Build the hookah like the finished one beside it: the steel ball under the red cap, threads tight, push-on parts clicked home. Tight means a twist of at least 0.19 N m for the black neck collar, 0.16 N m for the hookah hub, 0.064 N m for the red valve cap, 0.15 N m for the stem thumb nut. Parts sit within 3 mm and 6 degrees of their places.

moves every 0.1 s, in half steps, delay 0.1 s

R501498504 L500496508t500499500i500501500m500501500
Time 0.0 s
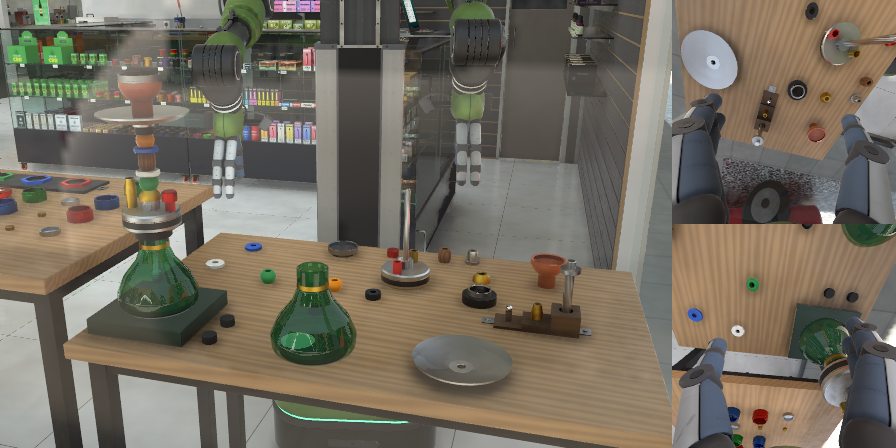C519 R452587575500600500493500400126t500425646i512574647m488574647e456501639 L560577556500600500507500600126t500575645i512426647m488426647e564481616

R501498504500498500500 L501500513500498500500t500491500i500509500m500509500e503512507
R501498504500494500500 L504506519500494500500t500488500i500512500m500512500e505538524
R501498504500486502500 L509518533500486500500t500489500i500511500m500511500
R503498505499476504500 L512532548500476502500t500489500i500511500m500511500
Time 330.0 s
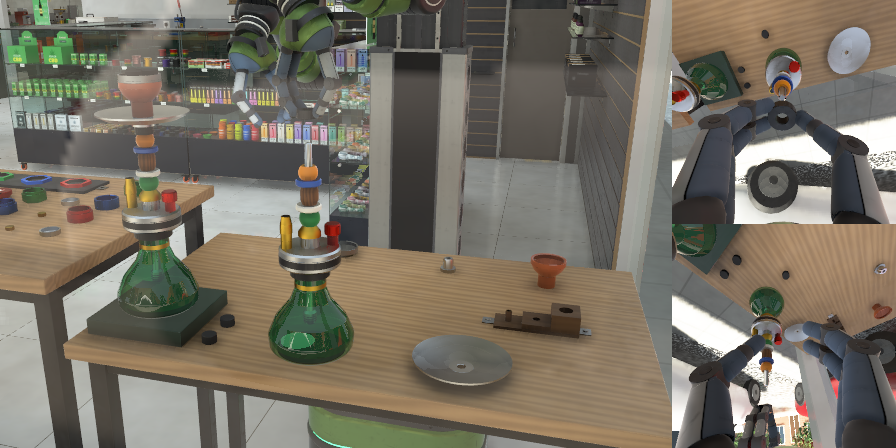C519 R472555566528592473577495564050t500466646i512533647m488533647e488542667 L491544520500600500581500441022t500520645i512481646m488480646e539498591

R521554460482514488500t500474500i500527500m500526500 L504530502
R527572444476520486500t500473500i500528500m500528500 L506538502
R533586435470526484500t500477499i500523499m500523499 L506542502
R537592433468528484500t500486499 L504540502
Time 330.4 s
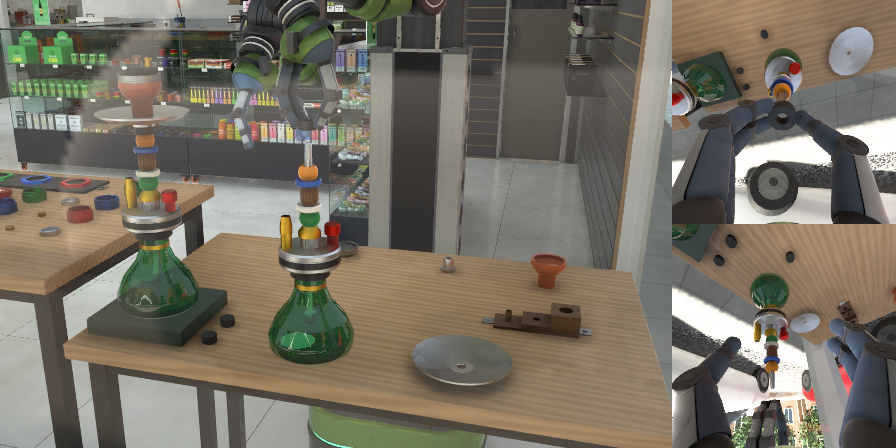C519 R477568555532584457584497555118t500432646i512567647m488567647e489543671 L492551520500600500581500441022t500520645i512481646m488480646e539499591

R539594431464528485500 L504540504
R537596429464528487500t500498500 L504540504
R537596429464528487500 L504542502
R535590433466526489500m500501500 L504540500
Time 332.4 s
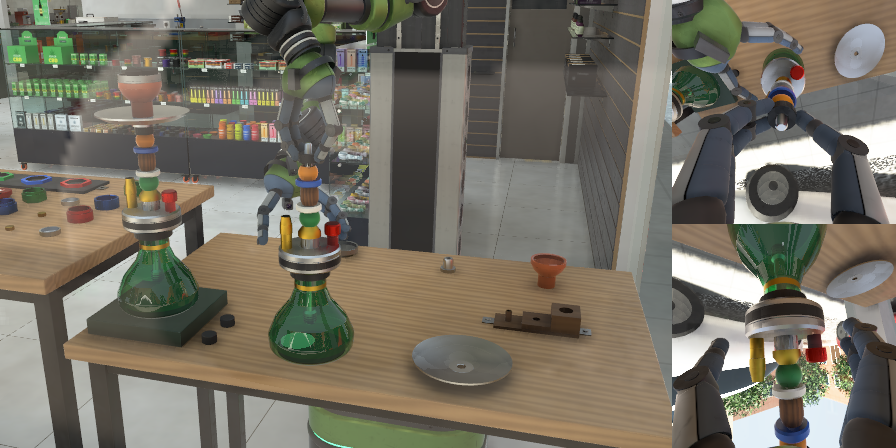C519 R489599528525562425595500532126t500428645i512571647m488571646e491541659 L492562520500600500581500441021t500519645i512481646m488480646e539499591

R508508488
R506508488
R506508490
R506508490
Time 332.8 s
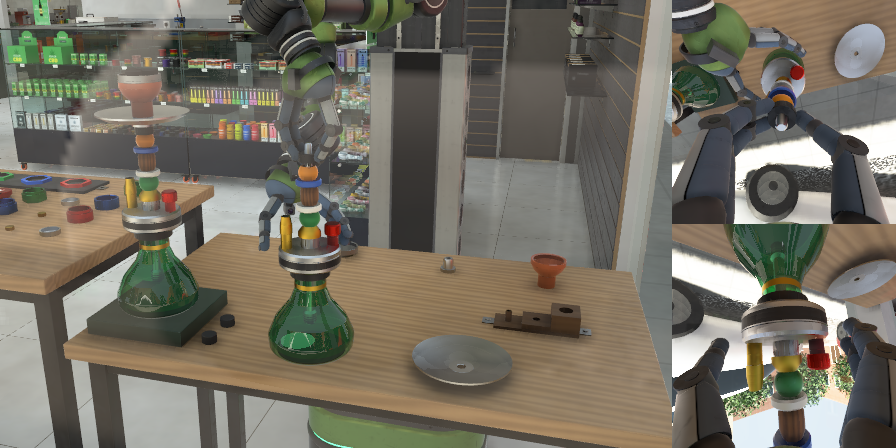C519 R489601526525562425595500532126t500428645i512571647m488571646e491540656 L492562520500600500581500441021t500519645i512481646m488480646e539499591

R506508488
R506510486
R508512486
R508512484
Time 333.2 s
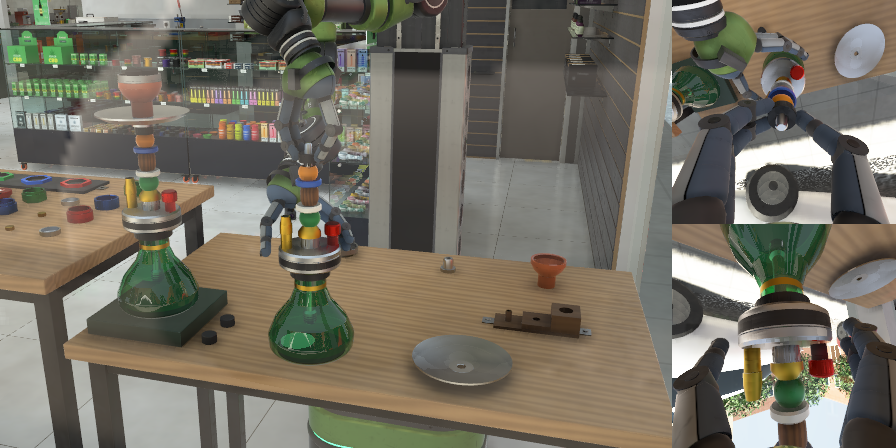C519 R490603524525562425595500532126t500428645i512571647m488571646e491539653 L492562520500600500581500441021t500519645i512481646m488480646e539499591

R508510486
R506510490
hold
hold
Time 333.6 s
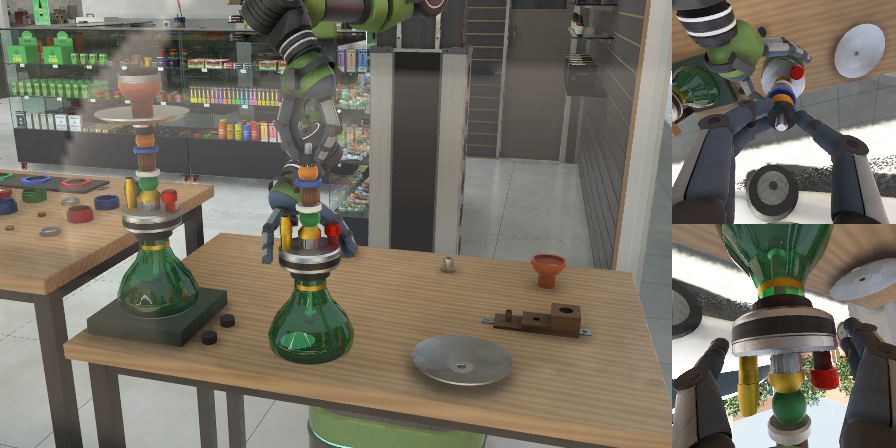C519 R491604521525562425595500532126t500428645i512571647m488571646e491538649 L492562520500600500581500441021t500519645i512481646m488480646e539499591

hold
Rt500503500i500497500m500497500 L504498500500526502500
Rt500505500i500495500m500495500 L504498498500556502500
Rt500505500i500495500m500495500 L504500498500584500500
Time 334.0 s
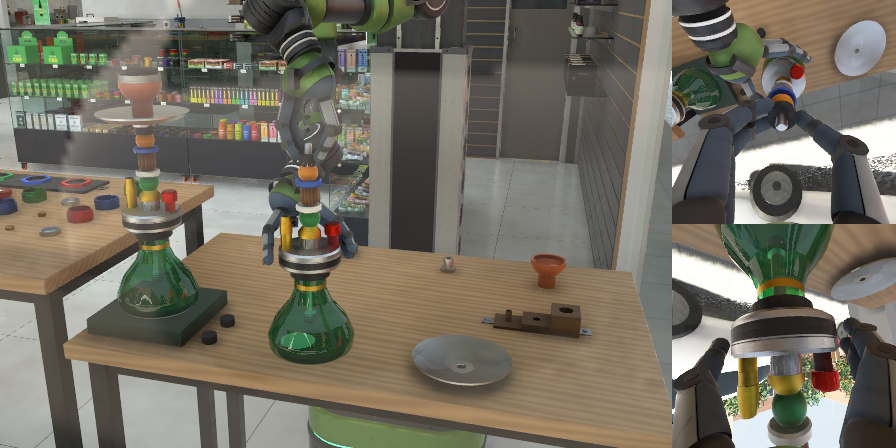C519 R491604521525562425595500532119t500432645i512567647m488567647e491538649 L492562520499600501568501427021t500519645i512481646m488480646e541503593

Rt500505500i500495500m500495500 L504498498498598500500
Rt500505500i500495500m500495500 L504498498498606500500
Rt500505500i500495500m500495500 L504496498498608500500
Rt500505500i500495500m500495500 L502496498498610500500
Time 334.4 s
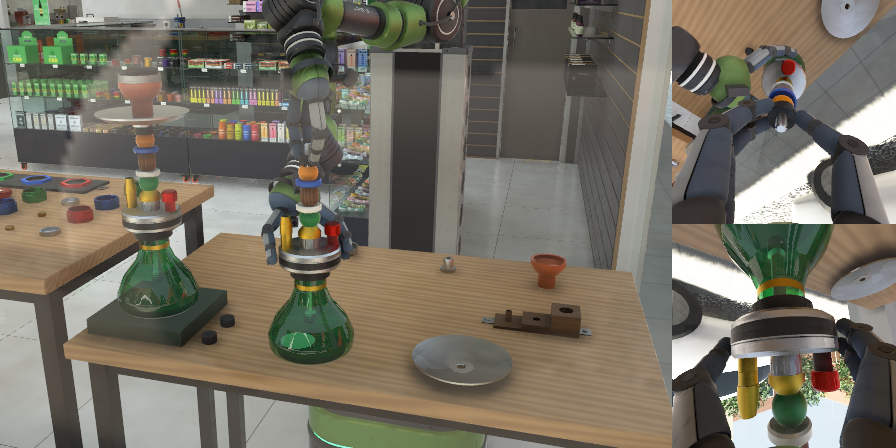C519 R491604521525562425595500532106t500438646i512561647m488561647e491538649 L492562520500600501514501401021t500519645i512481646m488480646e548514598

Rt500505500i500495500m500495500 L502496498498608502500
Rt500505500i500495500m500495500 L502496498498604502500
Rt500505500i500495500m500495500 L502496498496594502500
Rt500501500i500499500m500499500 L502494496496564502500
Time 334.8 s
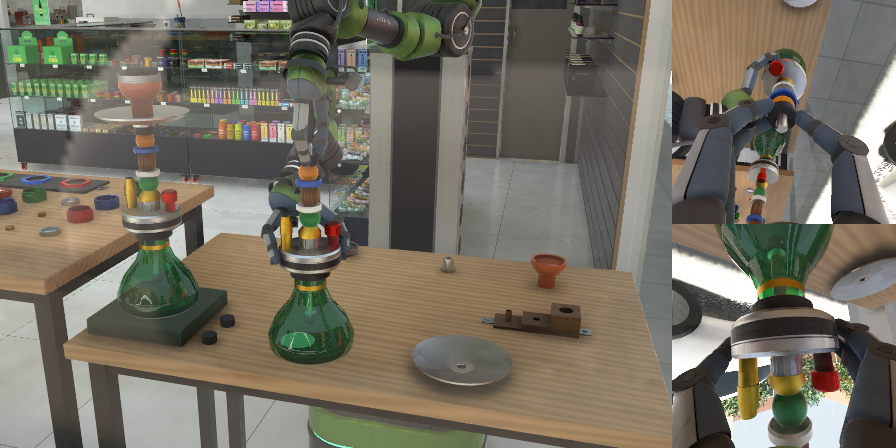C519 R491604521525562425595500532099t500442645i512558646m488557646e491538649 L491562520501600501458501409021t500519645i512481646m488480646e555519600

Rt500505501i500496501m500497501 L504494496496534502500
Rt500509501i500493501m500493501
Rt500513501i500490501m500491501
Rm500491501
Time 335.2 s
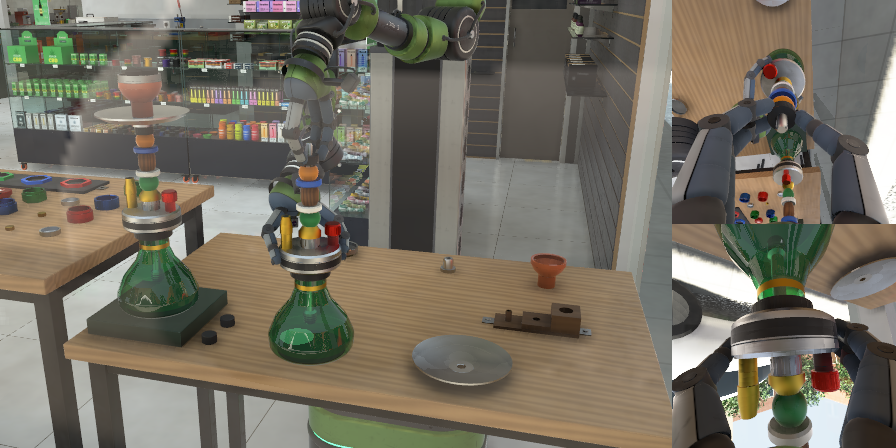C519 R491604521525562425595500532097t500443646i512557647m488557647e491538649 L491562520500600500450500414021t500519645i512481646m488480646e556520600

Rt500512501i500489501m500490501
Rt500521500i500482501m500483501 L502496498500500500500t500495499i500504499m500505499
Rt500533498i500473500m500473500 Lt500501500i500501500m500501500
Rt500536497i500470499m500471499 L504496500502484502500t500502500i500499500m500499500
Rt500536496i500469499m500470499 L504496498506456504500t500503500i500498500m500498500
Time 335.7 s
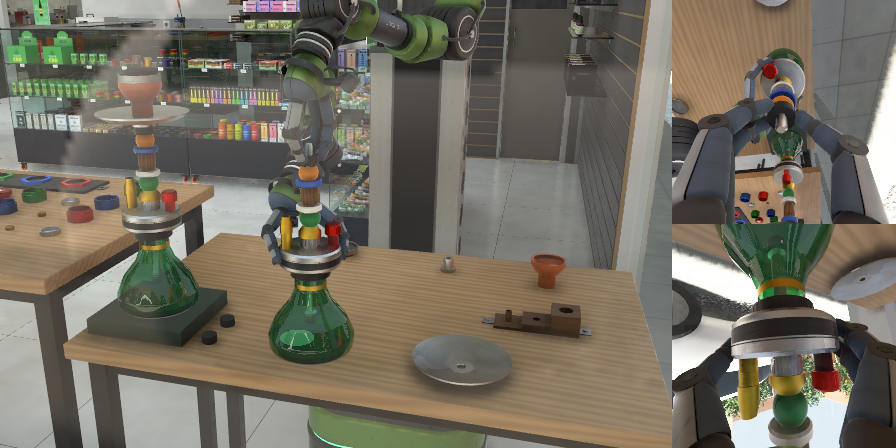C519 R491604521525562425595500532095t500445645i512557647m488556647e491538649 L491562520500600501450500413024t500520645i512480647m488478647e556520600

L504498498510424508500t500504500i500497500m500497500
L504498500512398510500t500504500i500496500
L504500504510384512500m500499499
L504498504508378514500
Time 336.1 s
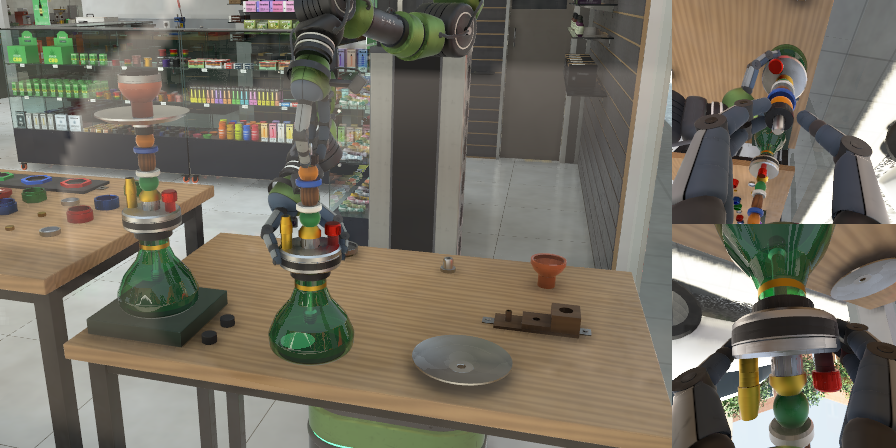C519 R491605521525562426595500532094t500446645i512557647m488556647e491538649 L492562520493600506501506400032t500525645i512476647m488474647e553517598

L504498504504376514500
L504500504502376514500m500501500
L502500504500376512500
L502500506498376510500t500501500
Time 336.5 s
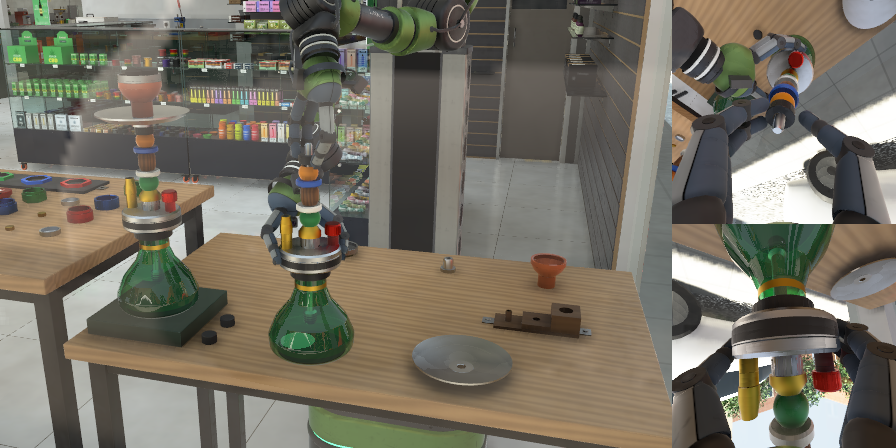C519 R491605521525562426595500532094t500446645i512557647m488556647e491538649 L492563520483599500559511420033t500525645i512476647m488475646e549513597

L500498506498374506500i500499500
L502498506498374504500m500499500
L502496504498380502500
L502496504498390500500
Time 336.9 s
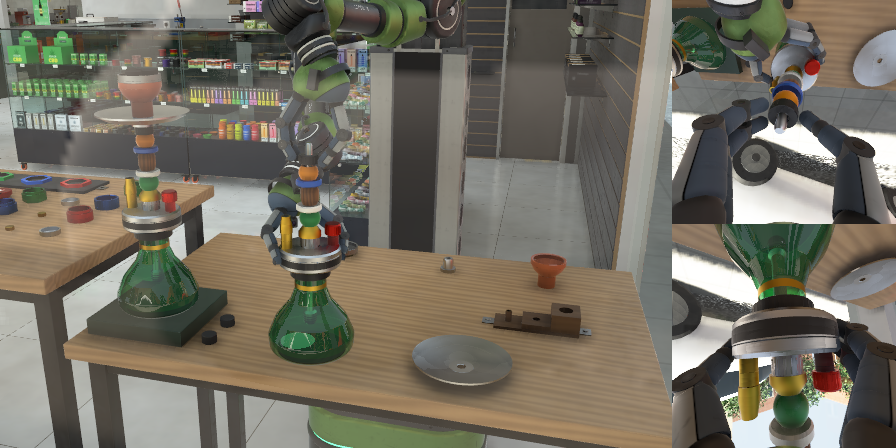C519 R491605521525562426595500532094t500446645i512557647m488556647e491538649 L492563520483598486597514481034t500526645i512475647m488475646e544505593

L502496504498414500500
hold
L504498504500478500500
L504498502500494500500
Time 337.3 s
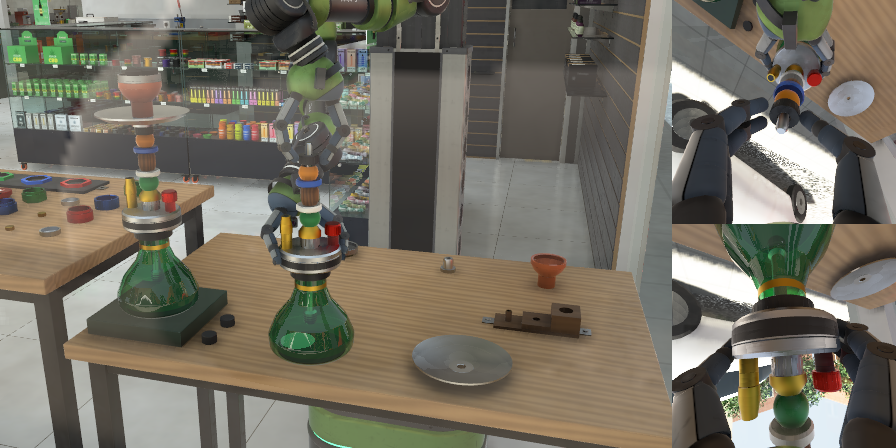C519 R491605521525562426595500532094t500446645i512557647m488556647e491538649 L492563520492597479596514526034t500526645i512475647m488474646e540498589

hold
hold
Lt500496500i500504500m500504500
L504496504500502500500i500505500m500505500
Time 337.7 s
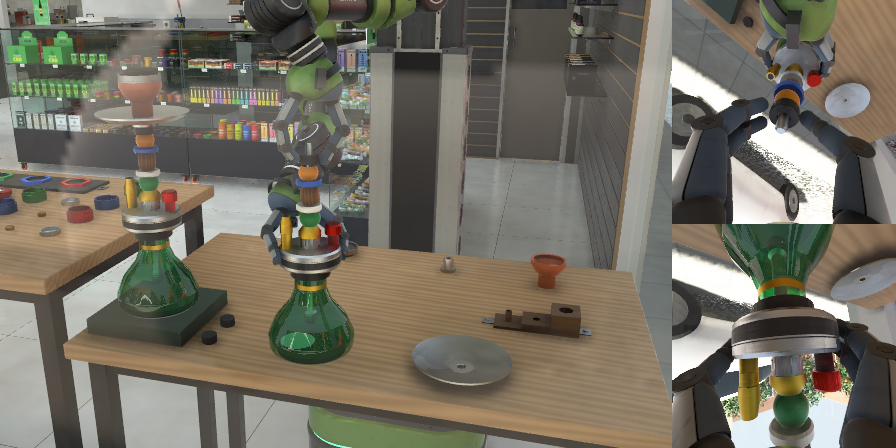C519 R491605521525562426595500532094t500445645i512557647m488556647e491538649 L492563520492598480595514527033t500526645i512475647m488475646e540497589

Lt500496500i500505500
L504498504500508502500t500496500i500505500m500505500
L504498502500530502500t500501500i500505500m500505500
L504498500500558500500t500501500i500500499
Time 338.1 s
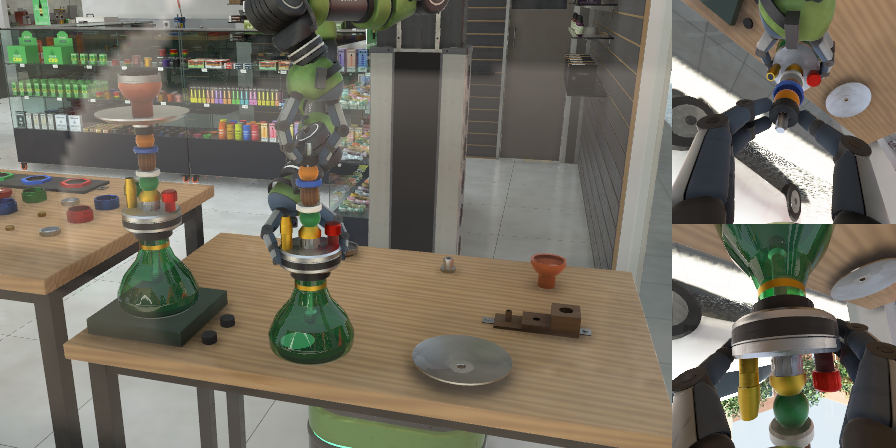C519 R491605521525562426595500532094t500445645i512557647m488556647e491538649 L492563520490598480597514521025t500523646i512479647m488481646e541499590

L504498500498588500500i500500499m500505500
L506500500498606500500m500505500
L506498500498618500500
L506498500498620500500t500497499i500502499m500501499
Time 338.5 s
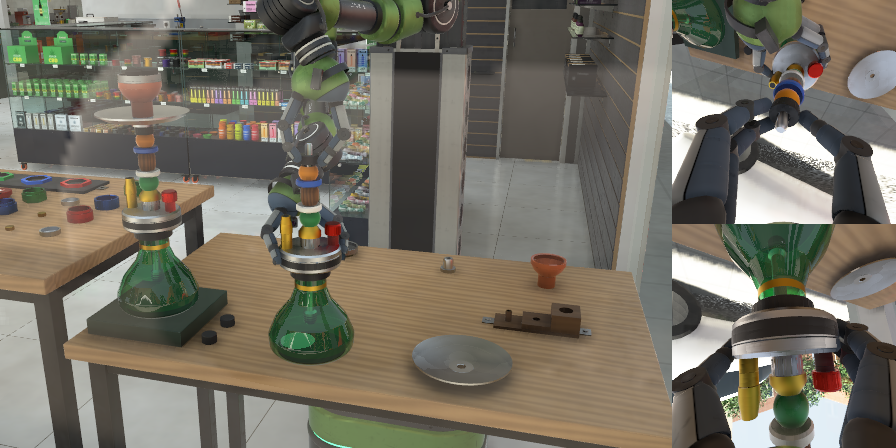C519 R491605521525562426595500532094t500446645i512557647m488556647e491538649 L491563520480597488593515466025t500524646i512479646m488485647e546509595

L506498500498622498500t500492498i500506499m500504498
L506500498498622500500t500488496i500509498m500508497
L506498498498622500500t500488496i500510497m500509497
L506498498498622500500i500512496m500510496
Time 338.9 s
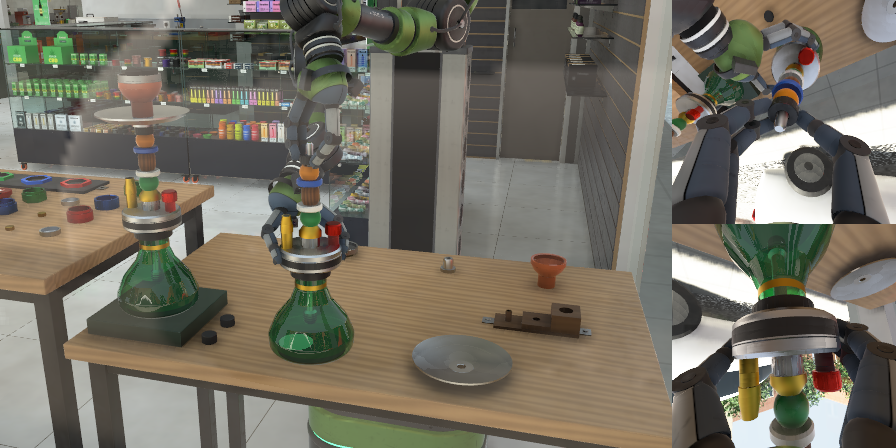C519 R491604521525562425595500532094t500446645i512557647m488557647e491538649 L491563520478597506540514409020t500520644i512479647m488485646e552516598

L504498496498622500500
R500498502 L504498496498620500500
L502498496498612502500
L502498496498598502500
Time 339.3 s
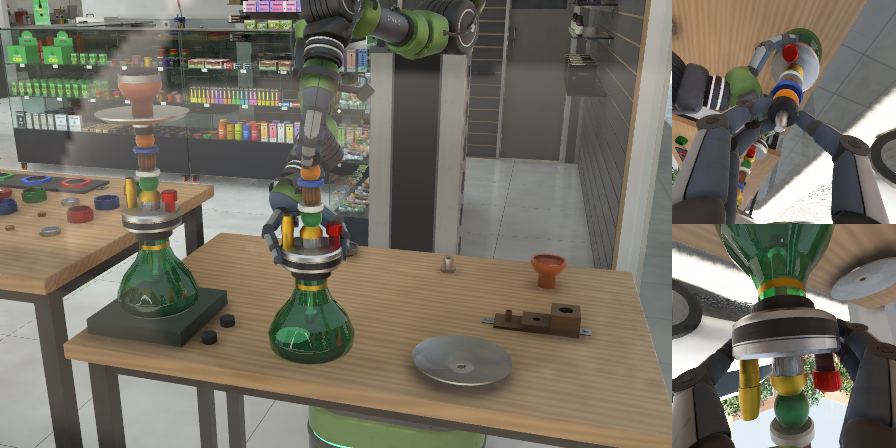C519 R491604521525562425595500532094t500446645i512557647m488557647e491538649 L491563520487598518474514405020t500520644i512479646m488486646e556517596

L502498496500566502500
L504498496500534502500
hold
hold
